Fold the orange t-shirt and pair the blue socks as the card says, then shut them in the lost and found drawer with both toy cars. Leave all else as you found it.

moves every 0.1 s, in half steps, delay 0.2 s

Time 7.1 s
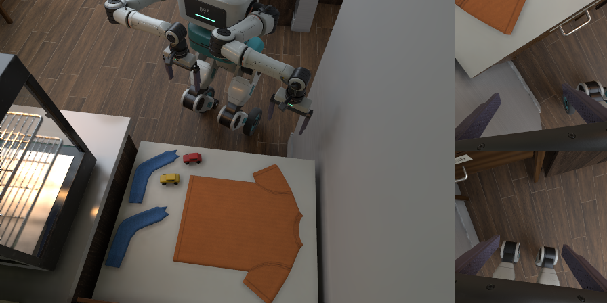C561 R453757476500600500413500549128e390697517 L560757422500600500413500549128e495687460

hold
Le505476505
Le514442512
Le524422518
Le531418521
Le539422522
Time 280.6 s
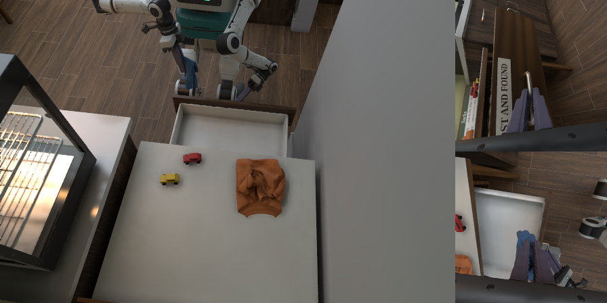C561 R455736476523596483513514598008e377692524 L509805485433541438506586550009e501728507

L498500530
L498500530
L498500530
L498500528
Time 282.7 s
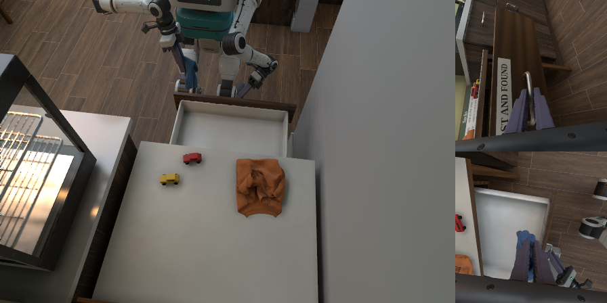C561 R455736477523596483513514598008e377691524 L509805489433541438506586550023e507726504

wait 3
L500500502
L507498516510500503500e508492495
L514494533520500503500e519480489
L524484536526500500500e523462485
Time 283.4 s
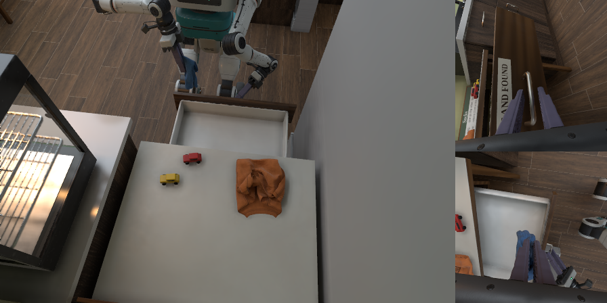C561 R455736477523596483513514598008e377691524 L509805490433541438506586551028e508725504

L530472532532502500504e525440482
L535450522534500498500e525406482
Re500500500 L535434514532498494507e508394493
L532432508529500492500e490402505
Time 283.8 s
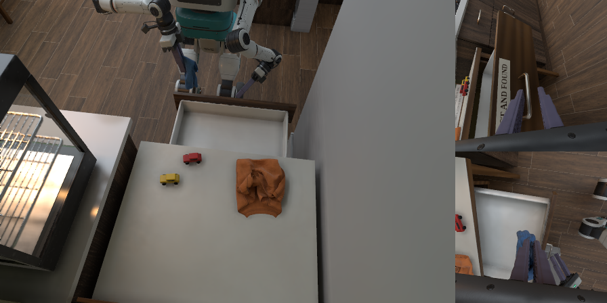C561 R455736477523596483513514598008e377691524 L515800497433553448505573568029e513712500

L526438504524504493500e491408511
L520452499508514493500e500428508
L512466495493524490500e506452506
L508474495485528489500e510464507
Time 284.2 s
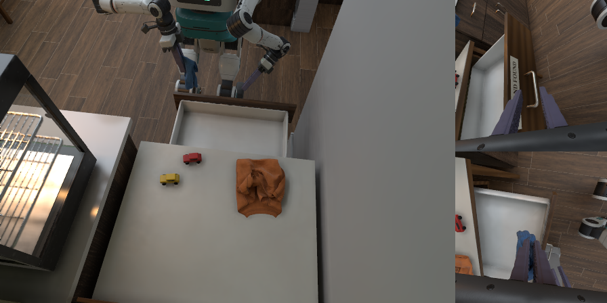C561 R455736477523596483513514598008e377692524 L522785498436566460510558581035e512692502

L508476495483528489500e506474506
L508476495481528489500
L504478494483528491503
L504482492483526491500e500480504
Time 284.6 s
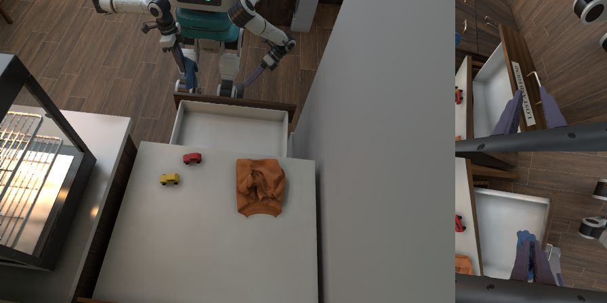C561 R455737477523596483513514598008e377692524 L524780497434567466528564571035e513687503

L504482492483526489500e507468508
L504484494483528489500e502472508
L502486494483528489500
L502486492483528489500
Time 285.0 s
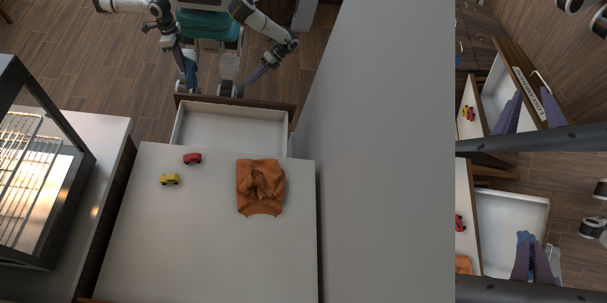C561 R455736477523596483513514598008e377691524 L525776496433568470547570554038e513682504

L500486492483528489500
L500488494485528489500
L500490492485526489503
L501490490483526489500e497480510
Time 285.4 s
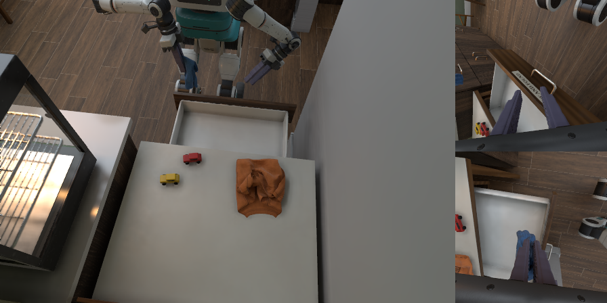C561 R455736477523596483513514598008e377691524 L525773495434571476563570533038e511680506

L503490490483528489500e507470510
L502490492483528489500e501478510
L501490490483526489500
L499490490485526489500
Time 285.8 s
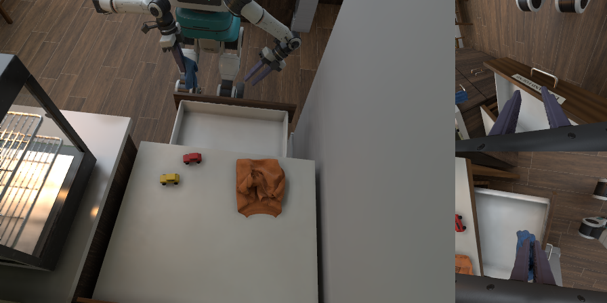C561 R455736477523596483513514598008e377691524 L526770493435574480573567510041e509676508

L499492490485528489500
L501492488483528489500
L501492488483528489500
L501490488483528489500
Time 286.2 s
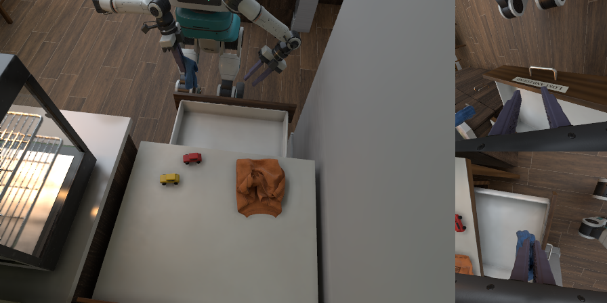C561 R455736477523596483513514598008e377692524 L526768490438577485578560483041e505674510

L501490488483526489503
L501490486485526489500
L501490486485528491500e497482510
L501490484483528491500e507468514
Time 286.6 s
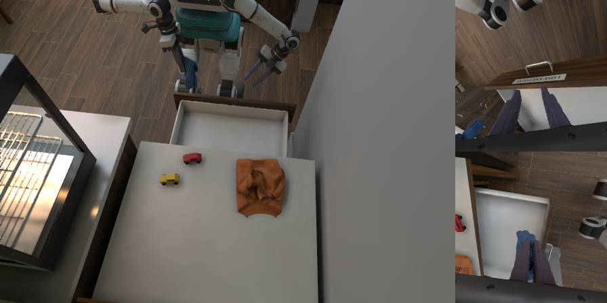C561 R455736477523596483513514598008e377692524 L526766488442580487578550462041e503673511

L501488484483526489500e507466516
L503486484483526489500e501474516
L503486484483528489500e501476514
L501486482485528489500e509472517
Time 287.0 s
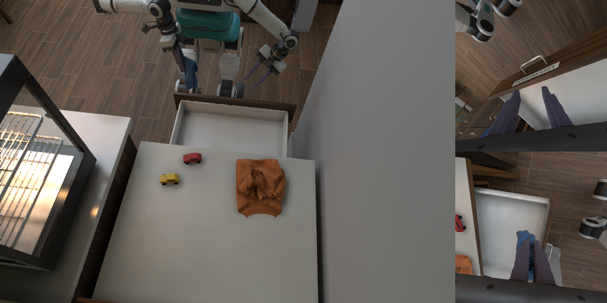C561 R455736477523596483513514598008e377691524 L526764484445583488571538441044e503668514

L501482482485528491500e513470515
L503482480487530491500e509480511
L501482476487530491503
L498482472486530493500
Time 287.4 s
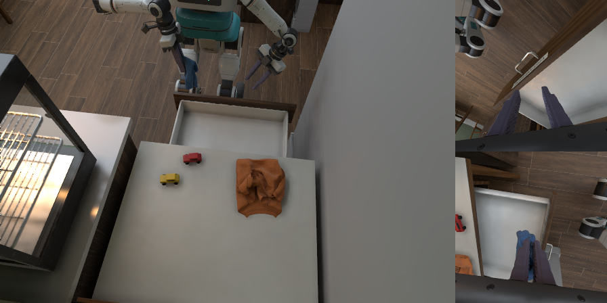C561 R455736477523596483513514598008e377691524 L526761481450586489559525423044e505662518

L498480468486530493500
L498482466487530491500
L496482464487530491500
L496480462486530493500
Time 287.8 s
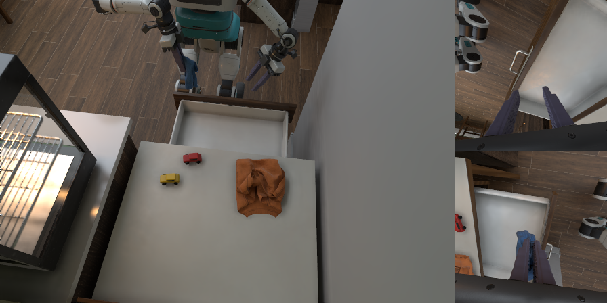C561 R455736477523596483513514598008e377691524 L526756475453588492540513409047e505661518

L496480460486530493500
L495480458486530493500
L493480455486530493503
L495480454486530493500
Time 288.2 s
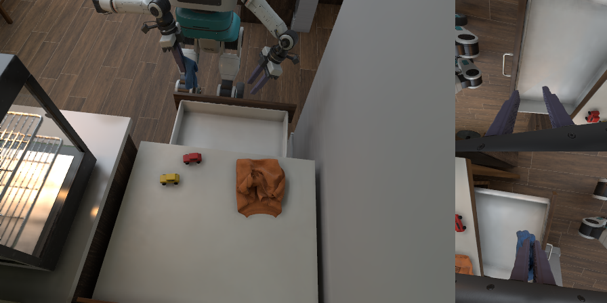C561 R455736477523596483513514598008e377691524 L526752466456590493518501402047e505661518

L495480454486530493500
L495480452485530491500
L493480451484528493500
L496484462488522493500
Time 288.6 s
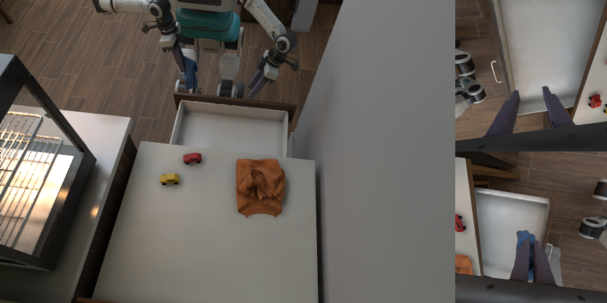C561 R455736477523596483513514598008e377691524 L524748456460591494494491401047e507663516

L498490474492516496500
L499494486
L498496494498502500500
hold
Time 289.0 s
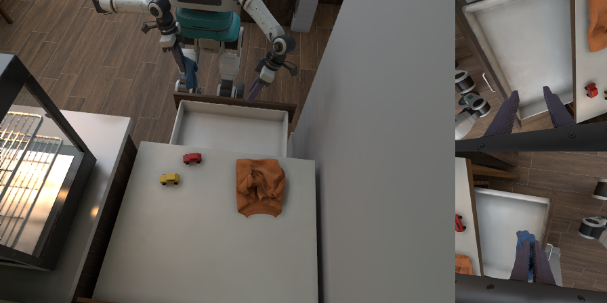C561 R455736477523596483513514598008e377691524 L523744448464593493476483404050e509665514

L500500500
hold
hold
B502500501
B504500502
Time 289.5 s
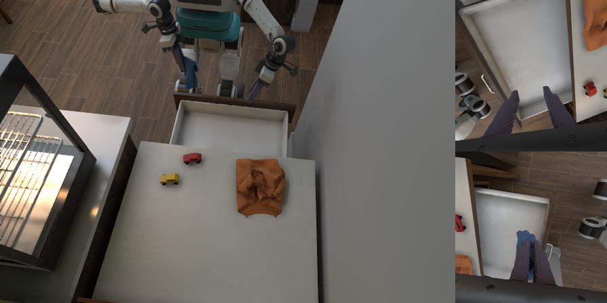C561 R455736477523596483513514598008e377691524 L523744447464593493475483405050e509665514

B505500502
B505500502
B506500503
B508500504
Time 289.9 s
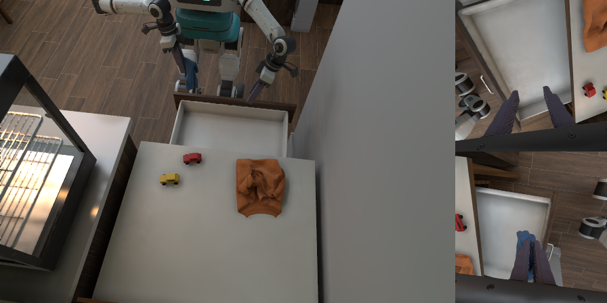C561 R456736475523596483513514598008e377691523 L524744446464593492476483405050e509665513

B509500504
B509500504
B510500504
B510500505
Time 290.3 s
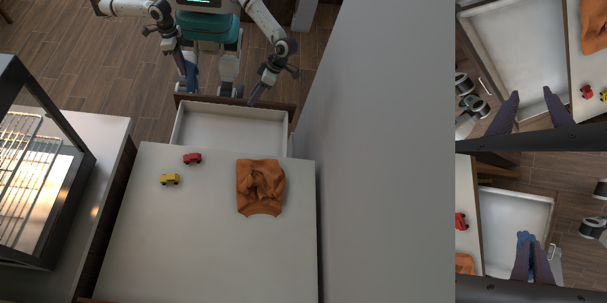C561 R456736471523596484512514598008e378691517 L525744443464593492477483404050e509665509

B510500505
B510500505
B510500505
B510500505
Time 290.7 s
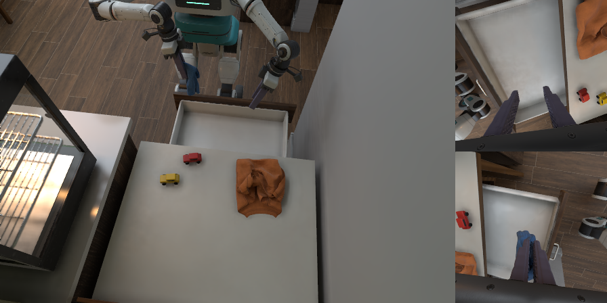C561 R458736467523596484511514598008e378691513 L527744440464593491478483404050e510665506

B510500504
B509500504
B507500503
B506500503
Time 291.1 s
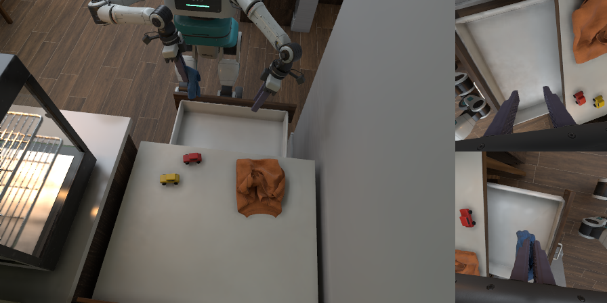C561 R459736463523596484509514599008e379691507 L528744436464593491480483404050e511665502

B506500502
B505500502
hold
B501500501
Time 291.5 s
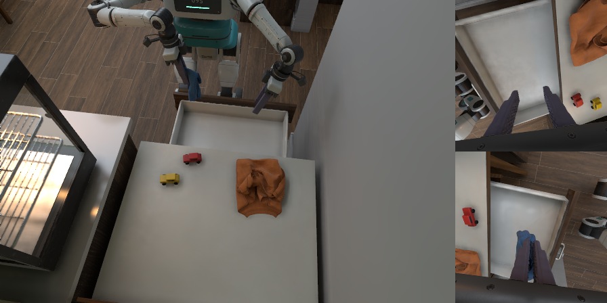C561 R460736460523596484508514599008e379691503 L529744434464593491480483403050e511665500

hold
B501500501
B503500501
B504500502
